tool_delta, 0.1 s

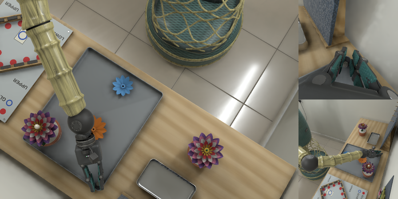R -175 1336 0, 18 50 -85, -98 0 -21, 19. Camera 1382, 0 98 21, 100 0 0

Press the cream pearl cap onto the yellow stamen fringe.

R499500500500500500500
